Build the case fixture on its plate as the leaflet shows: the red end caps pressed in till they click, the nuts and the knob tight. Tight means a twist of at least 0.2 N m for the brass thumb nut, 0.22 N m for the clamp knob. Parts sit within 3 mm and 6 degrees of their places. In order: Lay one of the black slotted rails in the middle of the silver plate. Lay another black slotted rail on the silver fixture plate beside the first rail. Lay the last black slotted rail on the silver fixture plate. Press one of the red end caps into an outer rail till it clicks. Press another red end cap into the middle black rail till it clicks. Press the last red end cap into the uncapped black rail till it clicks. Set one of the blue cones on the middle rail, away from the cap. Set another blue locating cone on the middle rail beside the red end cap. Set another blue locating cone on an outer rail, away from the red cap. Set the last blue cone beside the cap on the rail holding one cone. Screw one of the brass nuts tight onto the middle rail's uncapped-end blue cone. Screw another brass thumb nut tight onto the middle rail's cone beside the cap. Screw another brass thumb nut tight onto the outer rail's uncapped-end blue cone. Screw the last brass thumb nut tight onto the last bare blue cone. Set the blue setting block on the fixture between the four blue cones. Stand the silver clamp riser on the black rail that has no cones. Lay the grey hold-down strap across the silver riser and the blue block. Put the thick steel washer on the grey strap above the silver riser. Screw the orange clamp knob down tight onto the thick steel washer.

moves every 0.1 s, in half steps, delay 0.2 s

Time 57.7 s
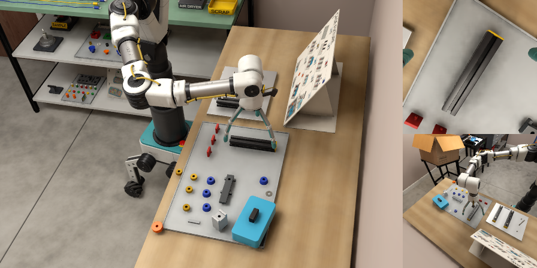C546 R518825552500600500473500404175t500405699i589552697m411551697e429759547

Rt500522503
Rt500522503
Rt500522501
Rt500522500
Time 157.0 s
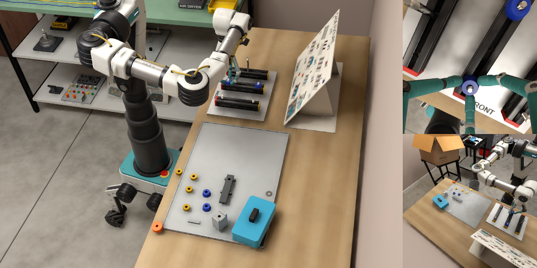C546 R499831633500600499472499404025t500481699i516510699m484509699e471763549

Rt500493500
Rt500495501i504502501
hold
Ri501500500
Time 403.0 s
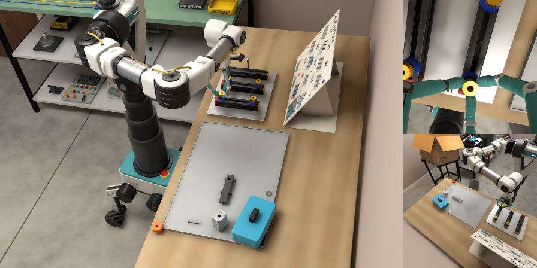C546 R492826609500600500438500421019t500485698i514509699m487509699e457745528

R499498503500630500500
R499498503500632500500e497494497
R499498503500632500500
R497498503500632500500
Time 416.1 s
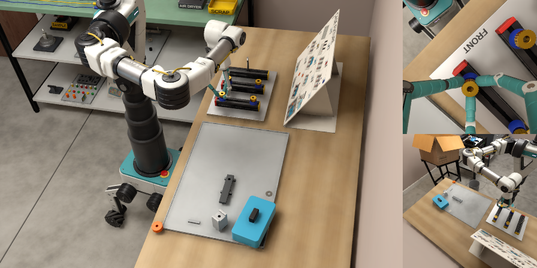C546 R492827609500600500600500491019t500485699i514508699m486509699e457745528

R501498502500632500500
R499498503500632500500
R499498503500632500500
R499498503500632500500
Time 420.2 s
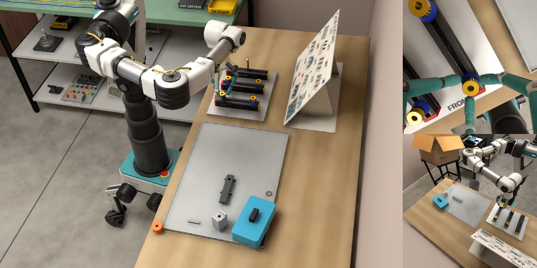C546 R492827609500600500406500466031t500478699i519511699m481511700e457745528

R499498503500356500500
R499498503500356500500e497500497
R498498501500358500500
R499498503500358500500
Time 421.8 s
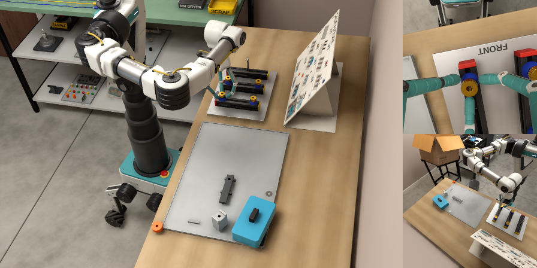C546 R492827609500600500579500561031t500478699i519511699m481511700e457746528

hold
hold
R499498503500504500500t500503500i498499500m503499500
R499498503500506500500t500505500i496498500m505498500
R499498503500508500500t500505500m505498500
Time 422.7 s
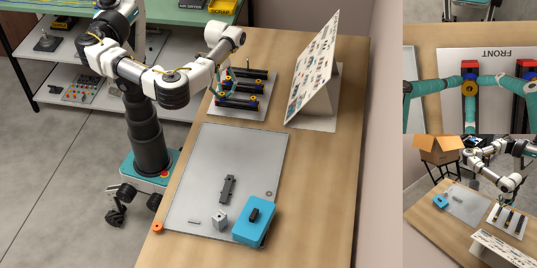C546 R492827609500600500574500567023t500482700i515509699m485509700e457745528

R501500502500630500500t500512496i488494495m515491494
R499500503500632500500t500516494i481492492m521487491e496496495
R499498503500632500500t500514495i481493493m518488493
R499498503500632500500t500515495i479492492m519486492
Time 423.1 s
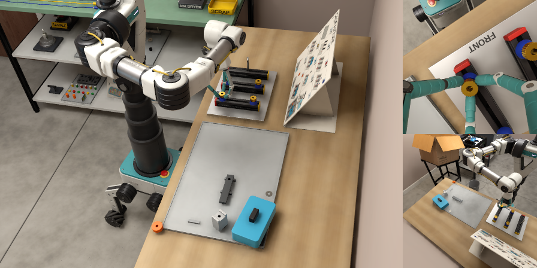C546 R492827609500600500599500511020t500484699i515507699m486509699e457746528

R499498503500632500500t500515495i478491491m520485491
R499498503500632500500t500510498i484495495m514489495
R499498503500632500500t500512497i482494494m516488494
R499498503500632500500t500510497i484495494m514489494e496496495
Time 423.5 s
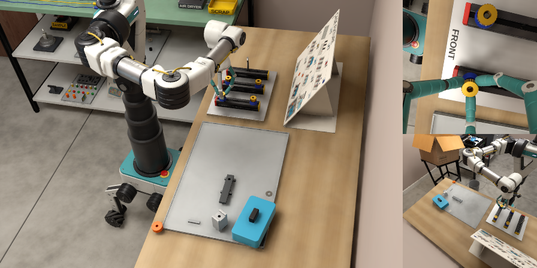C546 R492827609500600500577500436019t500485698i514507699m487509699e457745528

R499498503500632500500m514489494
R499498503500632500500t500512496i482494493m516487493
R499498503500634500500
R499498503499634498500t500511497i483494494m515488494
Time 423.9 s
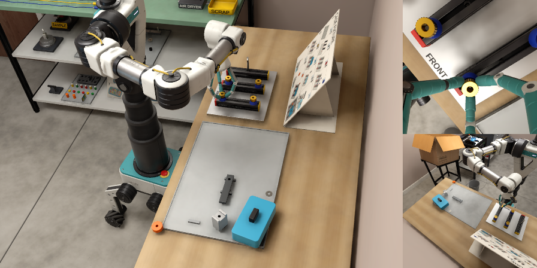C546 R492827609500600500507500400019t500485699i514508699m486509699e457745528

R497498503500632500500t500513496i481493493m518487493
R497498503500632500500i480493492m519487492e497494497
R499498503500632500500t500514495i479492492m520486492
R499498503500632500500t500515494i478492491m520486491
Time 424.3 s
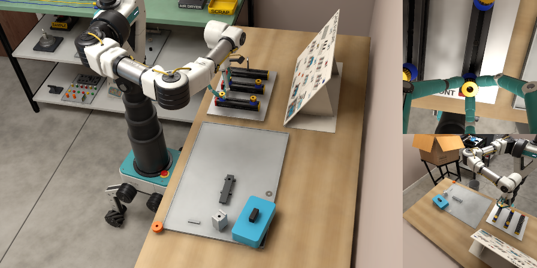C546 R492827608500600500433500426019t500485699i514508699m486509699e457745528

R498498505500632500500
R498498505500632500500t500515495
R499498504500632500500
R499498504500632500500
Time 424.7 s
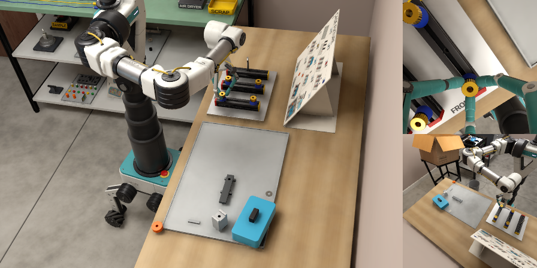C546 R492827608500600500400500497019t500485698i513508699m486509699e457745528

R499498504500632500500e500496500
R499498504500632500500
R499498504500632500500
R499498504500632500500
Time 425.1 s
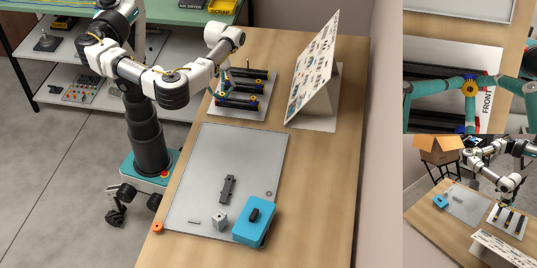C546 R492827608500600500429500570019t500485698i513508699m486508699e457745528

R499498504500626500500
R499498504500588500500
R501498504500546500500
hold
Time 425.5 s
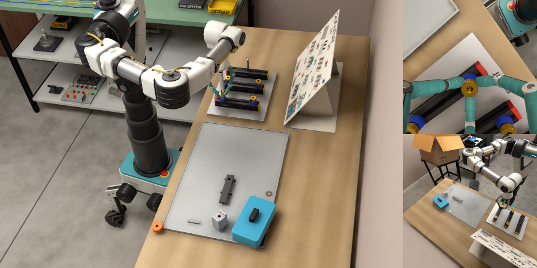C546 R492827608500600500500500600019t500484699i513508699m486508699e457745528

hold
hold
R501498504500496500500t500512497i483495494m516490494
R501498504500486500500t500504499i494498498m505497498
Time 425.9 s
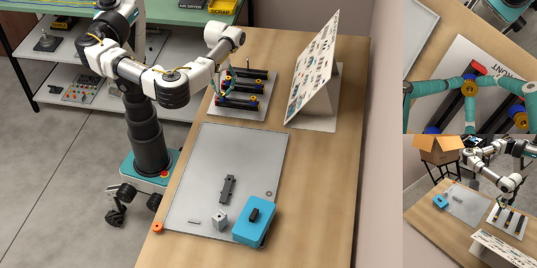C546 R492827608500600500520500598019t500484699i513508699m486508699e457745528

R499498503500446500500t500499500i501500500m499500500
R499498503500402500500i501501500m499501500e494496494
R501498502500370500500t500499500i502501500m499501500
R501498502500358500500t500498500i502501500m499502500
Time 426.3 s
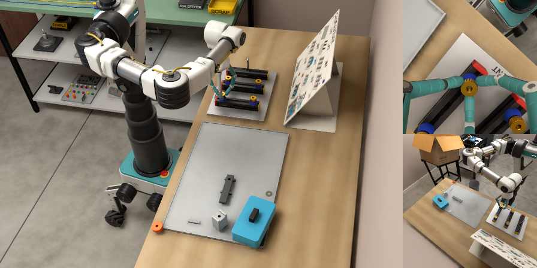C546 R492827609500600500502500600022t500482699i515508699m484508699e457745528

R499500503500356500500i502501500m498502500
R499498503499358498500t500498500
R499498503499358498500i501501500m498501500
R499498503499358498500t500499500i501501500
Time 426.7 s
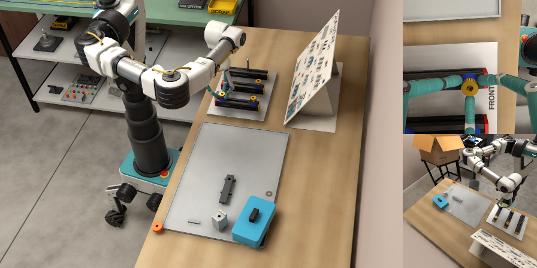C546 R492827609500600500426500568027t500480699i517510699m483510699e457745528

R499498503498356501500t500499500i502501500e499498498
R499498503498356501500t500499500
R499498503498356501500t500499500
R499498503500358500500
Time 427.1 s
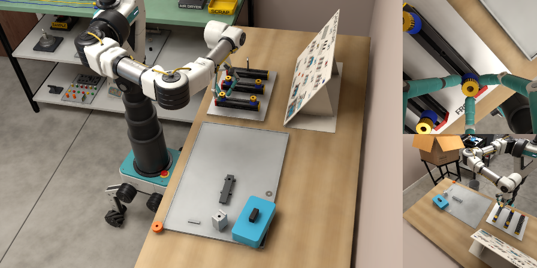C546 R492827608500600500401500488030t500479699i518511699m481511699e457745528

R499498503500358500500e497500497
R499498503500356500500
R499498503500356500500
R499498503500356500500
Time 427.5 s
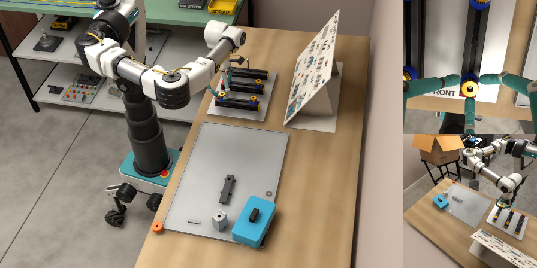C546 R492827609500600500446500416031t500478699i519511699m481511699e457745528

R499498503500358500500
R499498503500358500500e497498497
R499498503500358500500
R499498503500356500500
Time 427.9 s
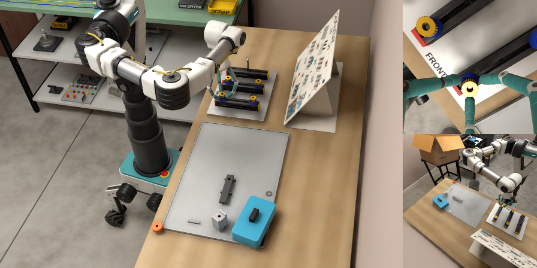C546 R492827609500600500530500404031t500478699i519511699m481511699e457746528

R499498503500356500500
R499498503500356500500
R499498503500358500500e497498497
R499498503498358501500
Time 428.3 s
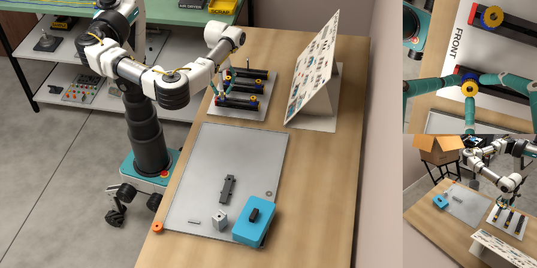C546 R492827609500600500592500461031t500478699i519511699m481511699e457745528

R499498503498358501500
R499498503500364500500
R499498503500404500500
hold
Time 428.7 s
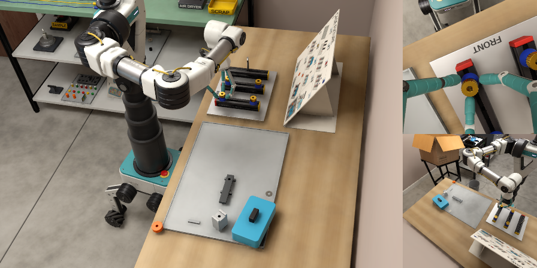C546 R492827609500600500589500545031t500478699i519511699m481511699e457745528

hold
hold
hold
R499500503500502500500t500502500i498499500m502499500
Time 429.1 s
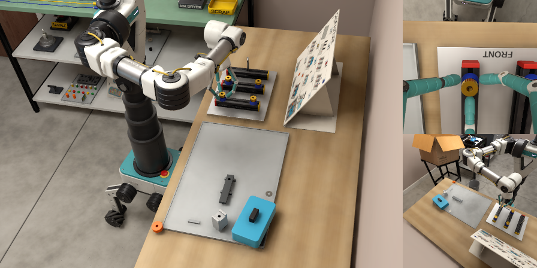C546 R492827609500600500571500571031t500478699i519511699m481511699e457746528

R499500503500506500500t500504500i494496500m504498500
R499498503500508500500t500504500i492495500
R499498503500516500500t500504500i496498500m504498500
R499498503500550500500t500504500i501500500m504497500
R501498502500590500500t500503499i495497498m505497498
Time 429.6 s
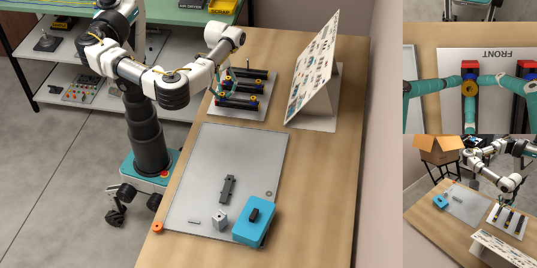C546 R492827609500600500573500569023t500481699i515509699m484509700e457746528

R499498503500618500500t500508497i486493495m512492495e497496497
R499498504500628500500t500511496i482491494m514491494
R499498503500632500500m512491495
R499498503500632500500t500511496i482492493m515490494
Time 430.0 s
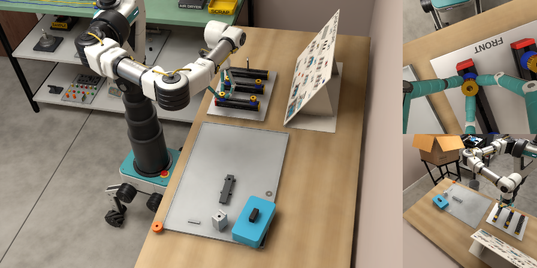C546 R492827608500600500595500531020t500483699i515507699m486509699e457746528

R499498503500632500500t500510497i485493495m513491495
R499498503500632500500t500511496i483492493m515490494e497496497
R499498503500632500500t500509497i485493494m513491495
R499496503500632500500t500510497i483492494m514490494
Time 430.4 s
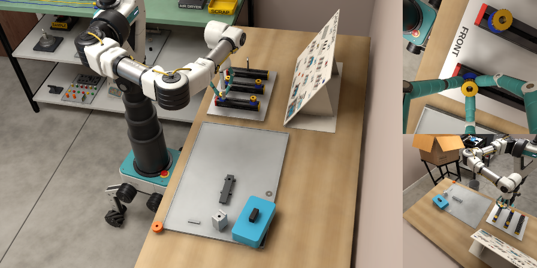C546 R492827609500600500588500453019t500484699i514507699m486509699e457746528

R499496503500632500500t500512496i481491493m516489493
R499496503500632500500t500510497i483493494m514490494
R498498505500632500500
R498498505500632500500t500509497i485493494m513491495e500496500
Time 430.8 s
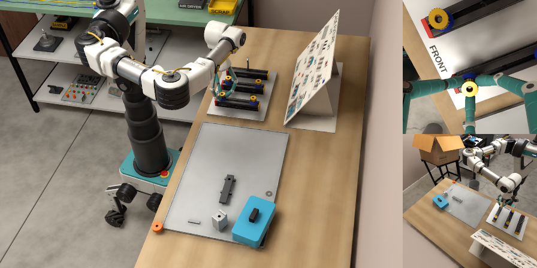C546 R492827608500600500528500404019t500484699i514507699m486509699e457745528

R499496504500632500500
R499496504500628500500t500511497i482491494m515490494
R499496504500608500500t500513496i480490492m517489493
R499496503500586500500t500514495i478489491m519487492
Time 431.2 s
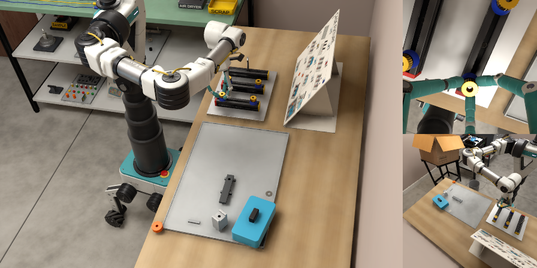C546 R492828608500600500450500414019t500484698i514508699m486509699e457745528

R499496503500570500500
R499496503500562500500i477489491
R499496504498560501500t500508498i484493494m512491495
R499496504498560501500
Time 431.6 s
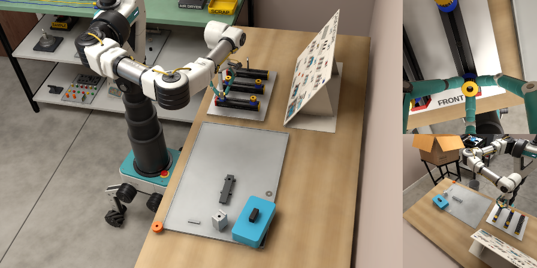C546 R492828608500600500410500456019t500484698i514507699m487509699e457745528

R499496504500562500500
R499496503499562498500t500510497i482493494m513490495
R499498503499560498500t500512496i480491492m515489493e497494497
R499498504500560500500t500513495i478490491m518488492
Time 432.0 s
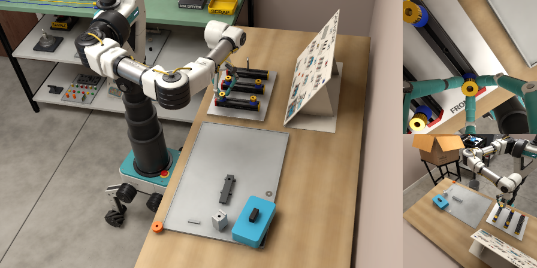C546 R492827608500600500400500491019t500484699i514508699m487509699e457745528

R499496504500560500500t500509497i484493494m513491495
R499496504500560500500
R499496503500560500500t500511497i481492493m514490494
R499496503500560500500t500509497i483493494m512491495
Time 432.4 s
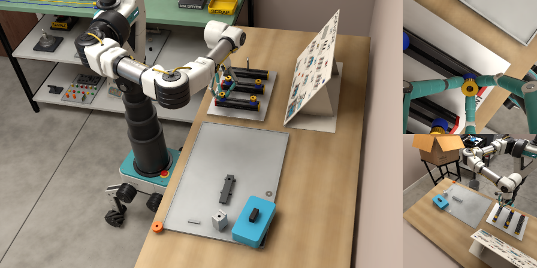C546 R492828608500600500404500528019t500484698i514507699m487509699e457745528

R499496503500562500500t500510497i482493494m513490495
R499496504500562500500t500509497i483494494m512491495
R499496504500560500500
R499496503500558500500t500511497i481493493m514489494
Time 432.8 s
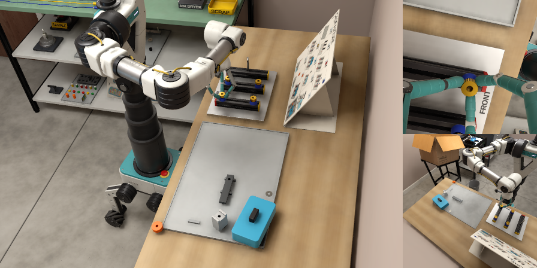C546 R492828608500600500421500561019t500484699i514507699m487509699e457745528

R499496503500546500500t501513496i478493492m515487493
R499498503500494500500t501515495i476493491m517485492
Rm516485492
Rt501514495i475493491
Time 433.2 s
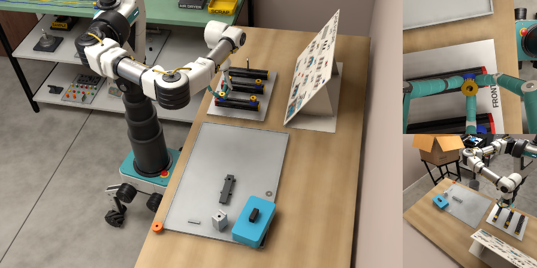C546 R492828609500600500446500584019t500484699i515506699m488510699e457745528

Rt501514495i476492491
hold
Rt501511497i481493493m514489494
R499498504500498500500t500504499i493497498m505496498
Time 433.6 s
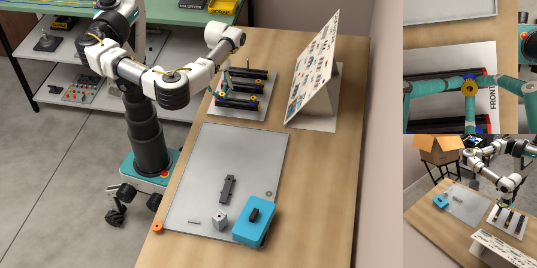C546 R492828608500600500438500578019t500484698i514507699m487508699e457746528

R499498504500494500500t500499500i501500500m499500500
R499498503500492500500t500499500i501501500m499501500
R499498503500492500500t500499500i501501500m498501500
R499498503500492500500t500498500i501502500m498501500
R499498503500488500500t500497500i502502500m498501500
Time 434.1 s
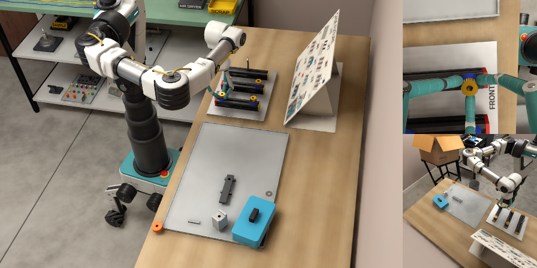C546 R492828609500600500435499576023t500482699i516508700m485509699e457746528

R499498503499452498500
R499496503499408498500t500499500i502502500m498501500
R499496503500376500500m498501500
R499496503498370501500t500499500i501501500e500496500
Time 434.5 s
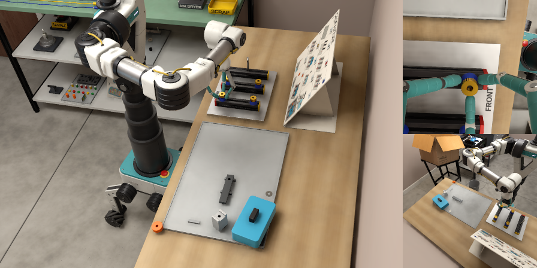C546 R492827609500600500423500564028t500479699i518510700m483510699e457746528

R499498503498404501500
Rt500499501
R499498503500482500500
hold
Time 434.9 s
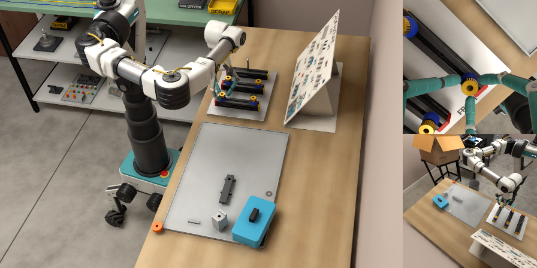C546 R492827609500600500400500501031t500478699i519511700m481511699e457745528

hold
hold
R499498503500504500500t500503500i498499500m501499500
R499498503500508500500t500506500i495497500m504497500
R499498503500508500500t500506500
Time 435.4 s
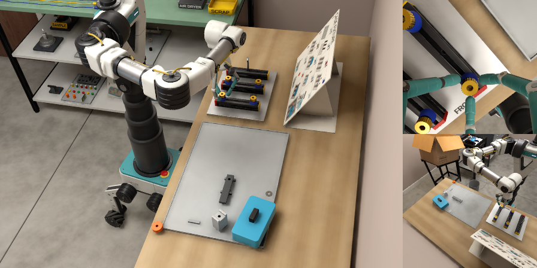C546 R492827609500600500400500497031t500478700i519511700m481511699e457745528

R499498503500512500500t500506500i495497500m504497500
R499498503500524500500t500501499i499499499m504498500
R499498503500542500500t500503499i498498499m501499500
R499498503499552498500t500509497i490494496m508495497
